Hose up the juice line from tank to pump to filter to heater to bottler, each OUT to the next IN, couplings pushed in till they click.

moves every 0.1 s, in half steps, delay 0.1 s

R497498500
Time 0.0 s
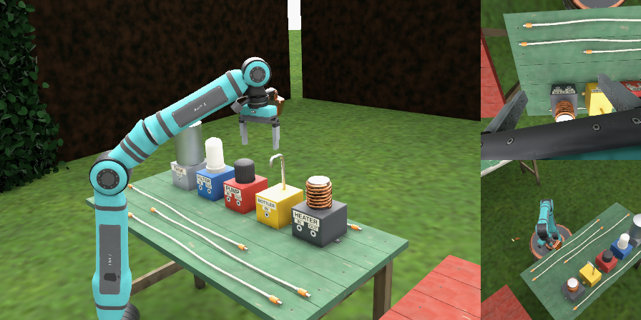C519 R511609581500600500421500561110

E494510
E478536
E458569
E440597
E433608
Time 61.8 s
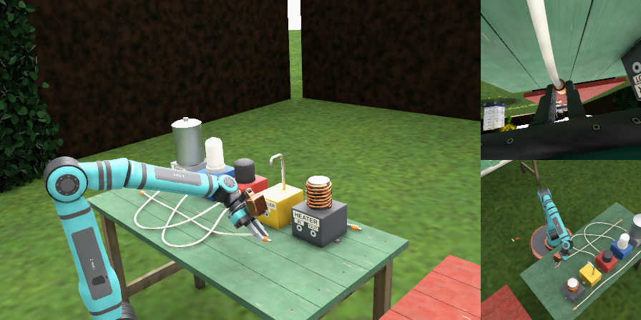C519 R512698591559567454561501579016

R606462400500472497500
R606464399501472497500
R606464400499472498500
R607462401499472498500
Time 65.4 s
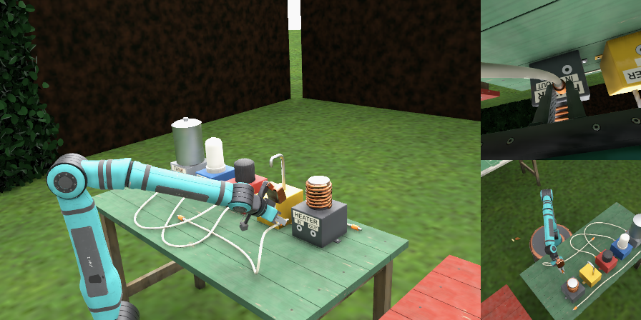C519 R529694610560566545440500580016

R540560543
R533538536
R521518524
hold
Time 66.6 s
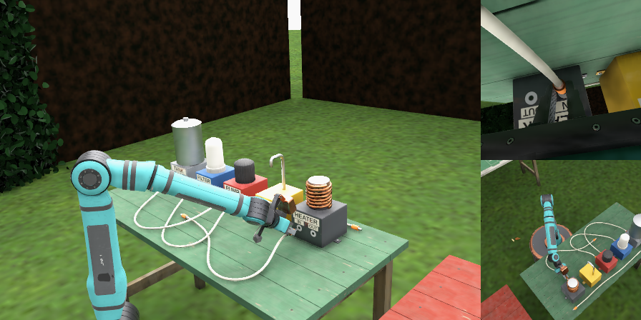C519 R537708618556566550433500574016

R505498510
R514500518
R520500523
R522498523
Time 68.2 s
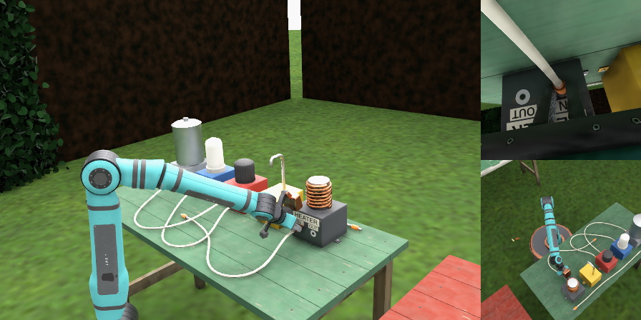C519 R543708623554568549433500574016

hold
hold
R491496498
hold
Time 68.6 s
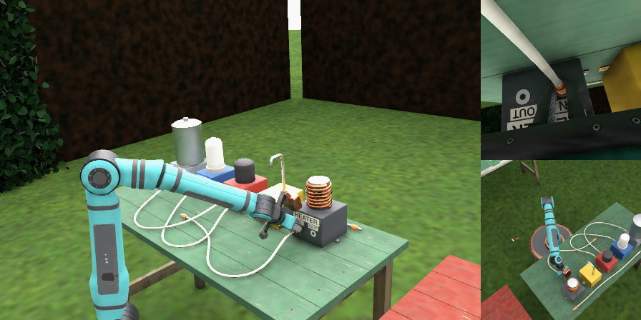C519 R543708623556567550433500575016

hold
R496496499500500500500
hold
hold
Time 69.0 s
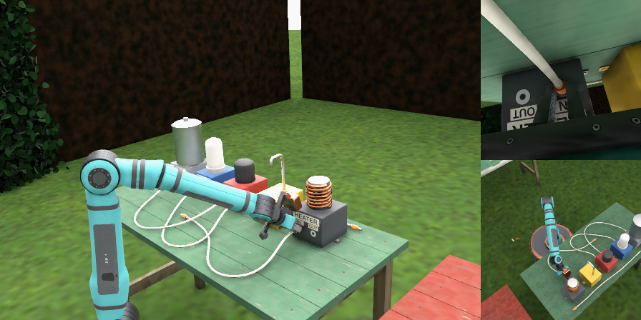C519 R543708623556566550433500575016

hold
R497496500
hold
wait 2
R497496500500500500524
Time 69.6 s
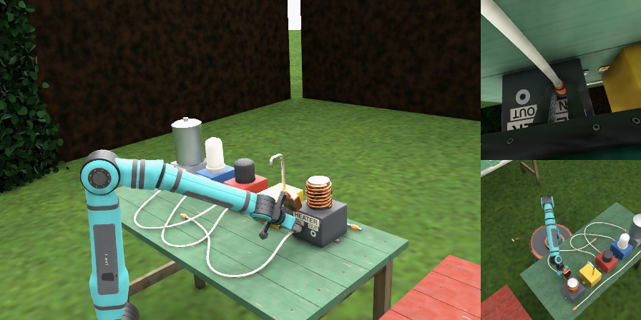C519 R543708623556566549434500575016

hold
R499498499
hold
hold
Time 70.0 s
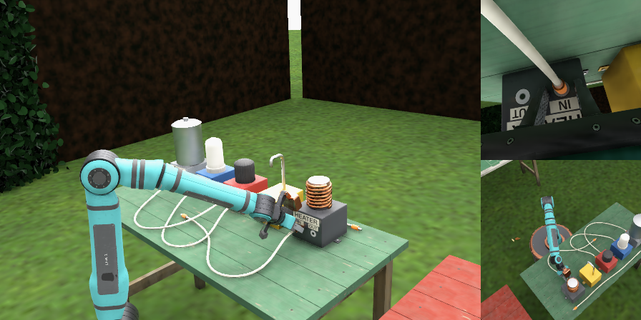C519 R543708623556566549434500575040

R487488497
R471474493500498500500
R445458496500494500500
R420450506500488500500
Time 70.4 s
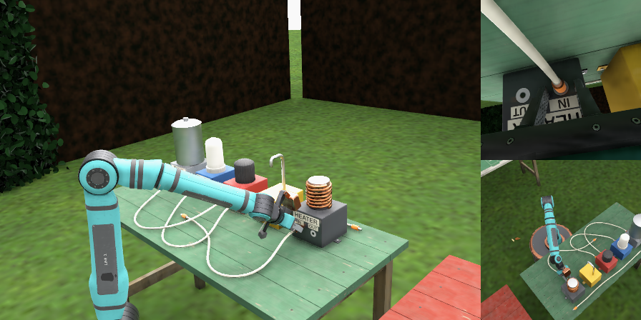C519 R541706623556566550433500574040

R393450522500480500500
R377454538500472500500
R363460551500464500500
R357468559500460500500
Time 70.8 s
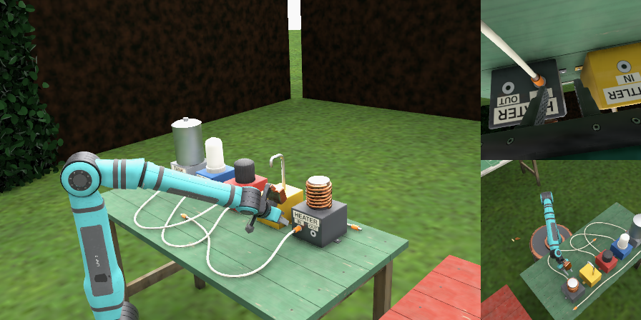C519 R526699626551566555426501567040

R357474564501460502500
R357478567501460502500
R356482570501460502500
R355484570498458501500
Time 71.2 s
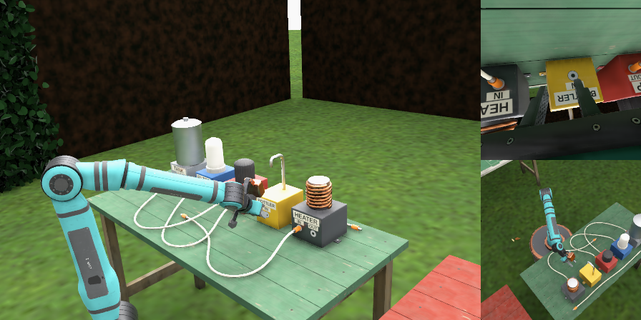C519 R505696635539566564414500551040

R354488571498458501500
R356490570498458501500
R356492569501458502500
R357494568501458502500
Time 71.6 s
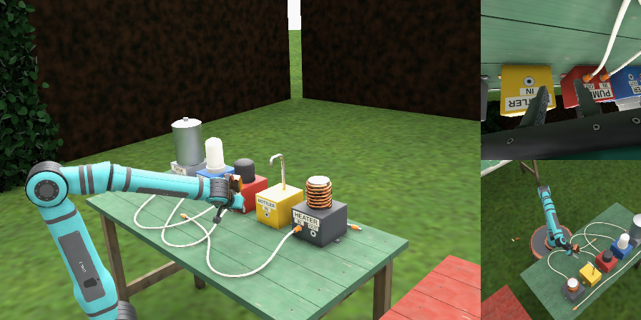C519 R484694646525567570405501532040

R355498566501458502500
R354502566500458502500
R354504566500460502500
R354508564500460502500
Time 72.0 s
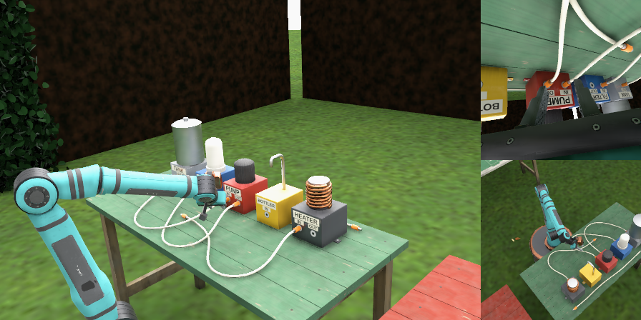C519 R463694656509567573401501512040

R353512562500460500500
R355514561500458500500
R364518555500462500500
R381518547500468502500
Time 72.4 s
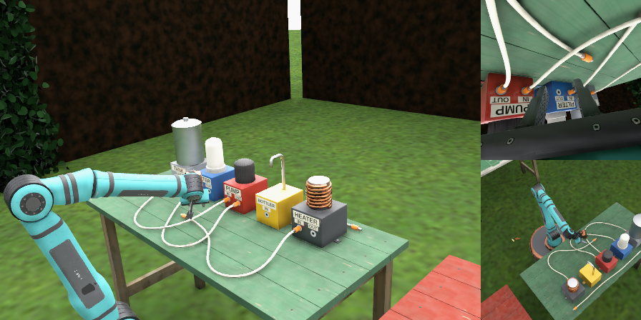C519 R441696666494568573400501492040

R412514535500476502500
R446508520
hold
hold
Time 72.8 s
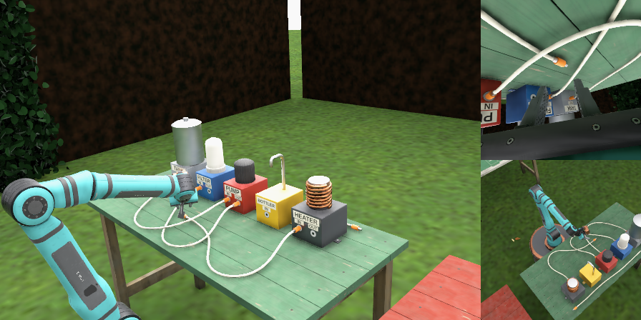C519 R428698671485568572402500480040

hold
hold
R500498502502498500496
R499500514502492500500
R498504528500482500500
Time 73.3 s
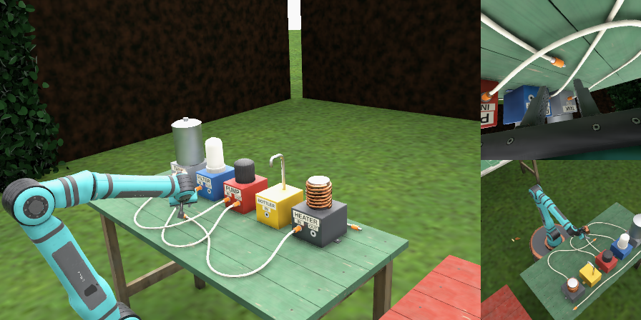C519 R428698671484568572402500479036

R496508546500470500500
R495514561500462500500
R497520568500456500500
R496532566500452500500
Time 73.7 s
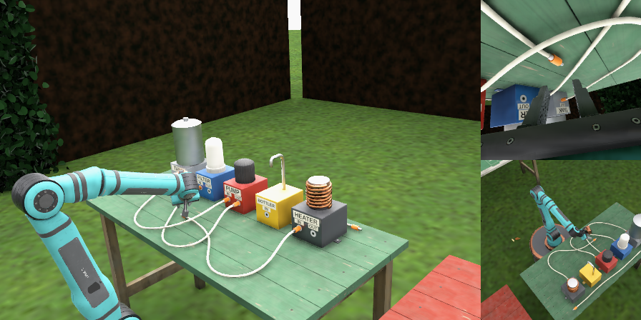C519 R427700677476568569405500467036

R493546549502450501500
R490560531502452501500
R489564515502458501500
R488562507500466500500
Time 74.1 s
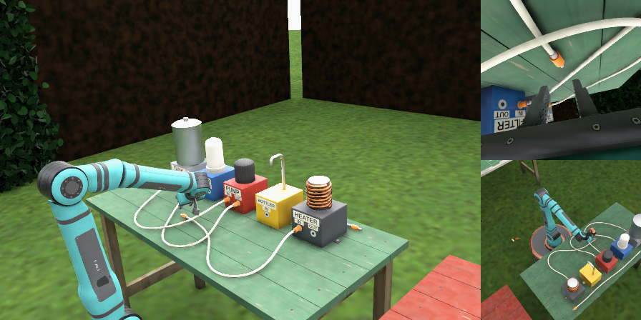C519 R427706686460568561416500445036

R489554504500478500500
R489544504
R492532503
R495522503
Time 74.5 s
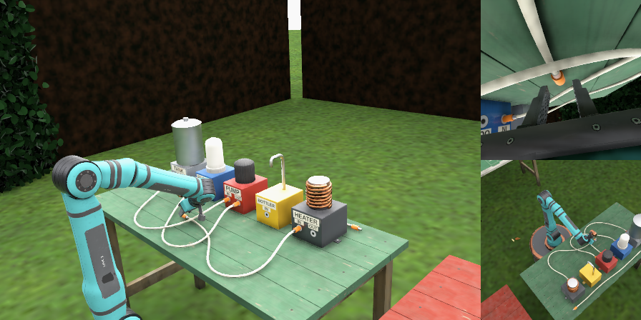C519 R425715687451568555425500433036

hold
R497506500
hold
R499500499500500500464
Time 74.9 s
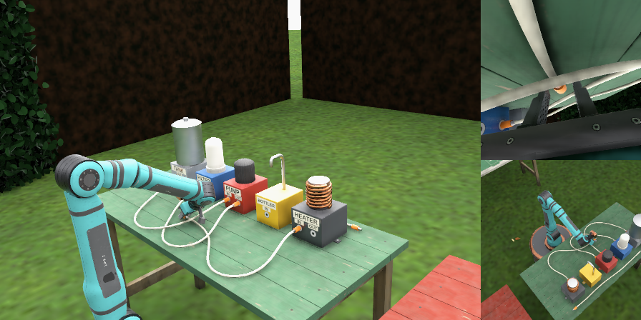C519 R425718687451568555426500433036

hold
hold
hold
hold
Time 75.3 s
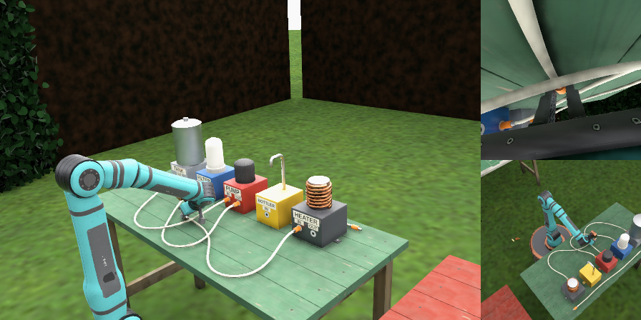C519 R424718687451568555426500433016

hold
R500492500
R500484503500502500500
R502474504500510500500
R502466507500520500500
R504458511500532500500
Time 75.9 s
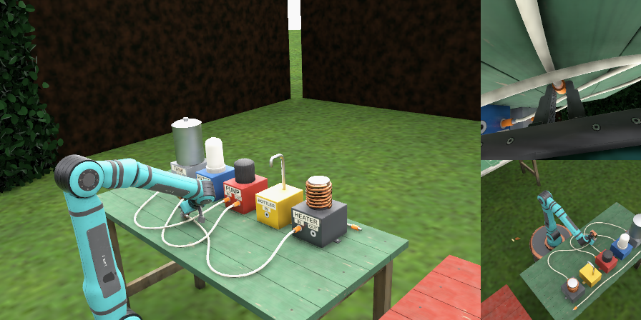C519 R425716688452568556424500435016

R504454517501542498500
R508454522501550498500
R509454526501554498500
R512460531502554501500
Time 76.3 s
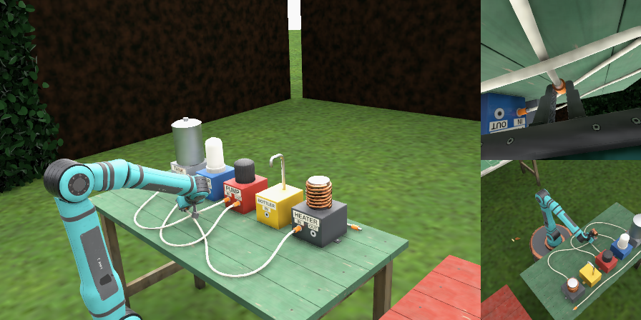C519 R426710691465568564412500452016

R513464536502554501500
R516472539502554501500
R517476544501556498500
R517484546501556498500
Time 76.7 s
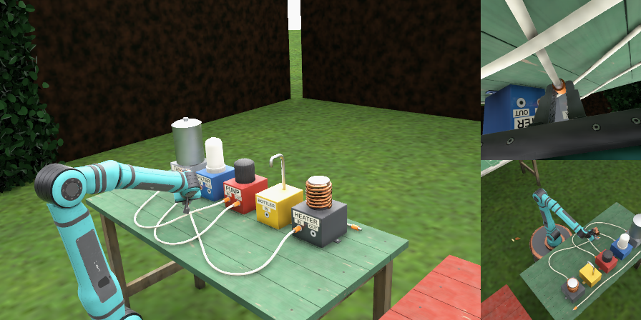C519 R428705696483568572402499478016

R518490546500556498500
R519494546502554498500
R518498545502554500500
R517498543502550500500
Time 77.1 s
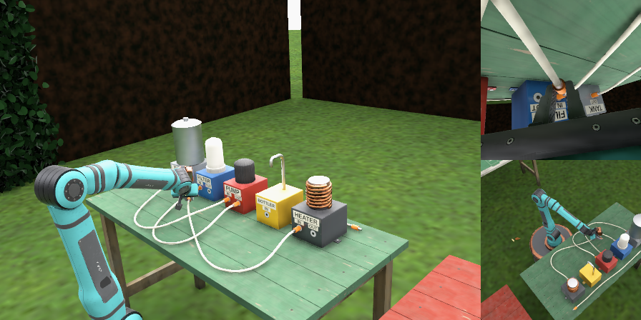C519 R431704703505568573400500506016

R516500541502548500500
R515500538502544500500
R514500536502542500500
R516500535502540499500
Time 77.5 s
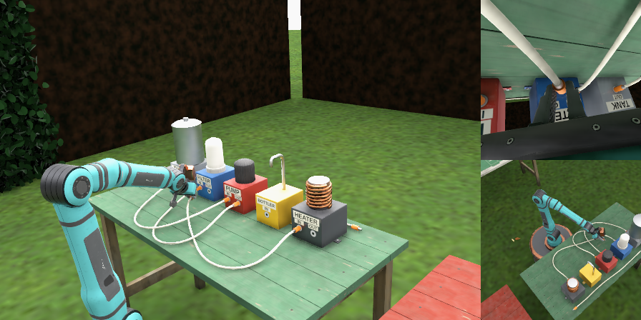C519 R433705709523568570405500531016

R516500535502540499500
R520502533500540500500
R522502534500544500500
R525502534502548499500
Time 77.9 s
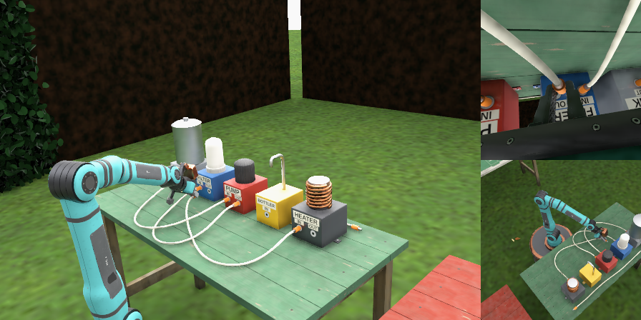C519 R436706715536568564413500549016

R529506536502550499500
R528504534503544498500
R525504529502536499500
R520502520501524499500
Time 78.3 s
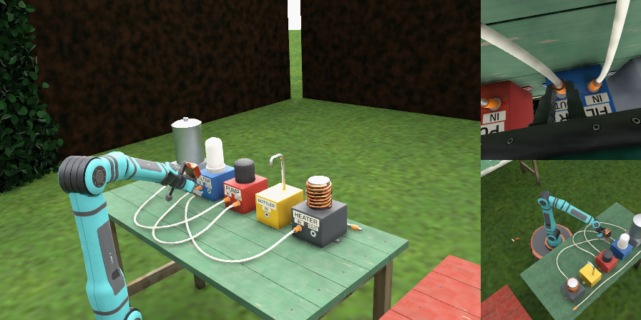C519 R440707720550568553427500569016

R515502513
R510500507
hold
hold
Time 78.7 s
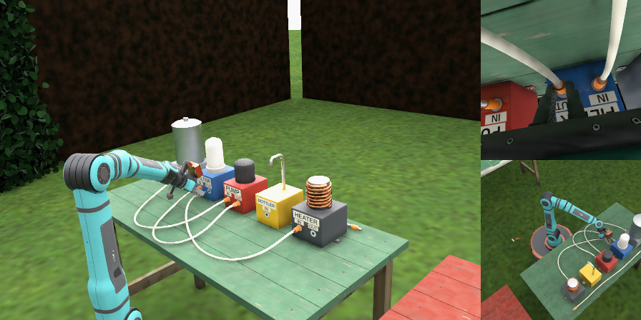C519 R442707722555568550433500574016

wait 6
R510500504
R520500510
R528500517
R528498520
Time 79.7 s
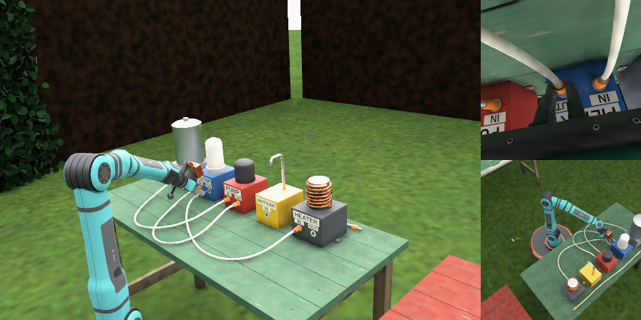C519 R443708723555568549433500574016

R525498520
R525498520
R525498520
R527498521
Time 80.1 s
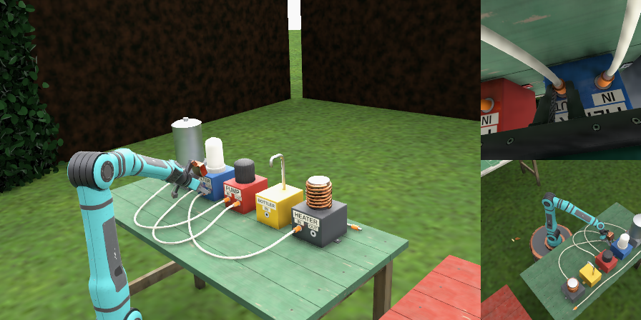C519 R447708726554568549433500574016

R525498520
R527498521
hold
R519498515
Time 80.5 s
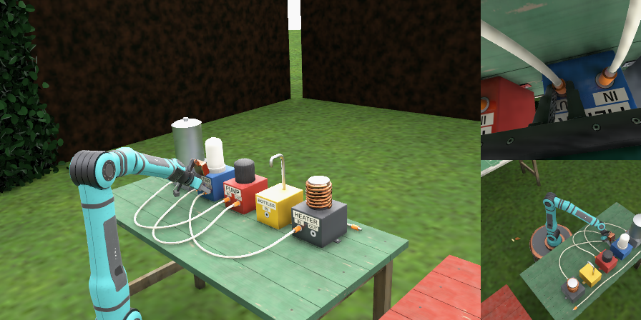C519 R449708728554569548433500574016

R512498508
R504498501
R500498497
R495498493
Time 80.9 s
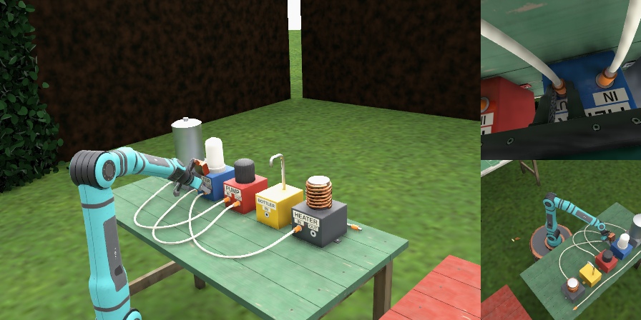C519 R449708728554569548433500574016

hold
hold
hold
R500496497
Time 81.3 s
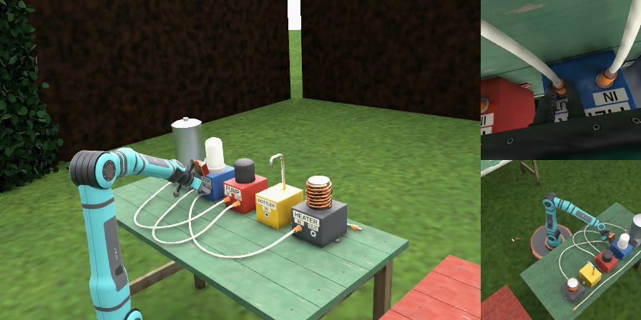C519 R449708728554568550433500574016

hold
hold
hold
R500496497
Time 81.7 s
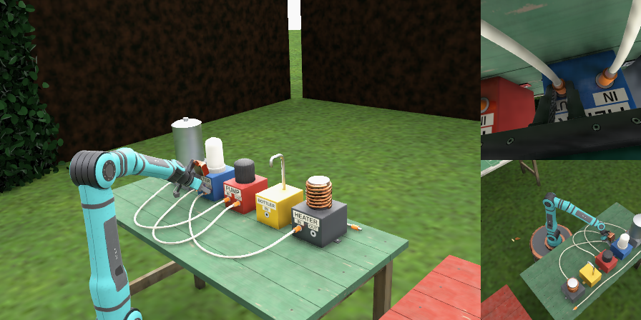C519 R449708728554568550433500574016

hold
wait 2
R499496499500500500518
hold
R499498499
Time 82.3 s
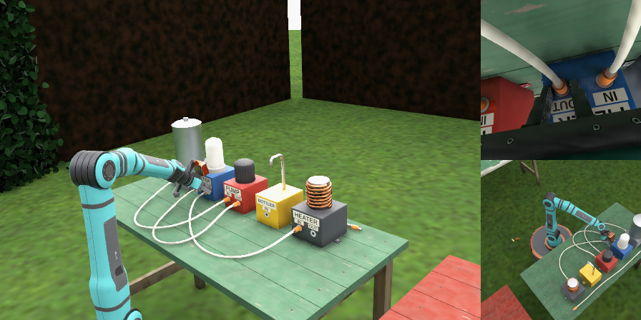C519 R449708728555568550433500574034

hold
R500498497
R497488489
R489470476
R488448457499504501500
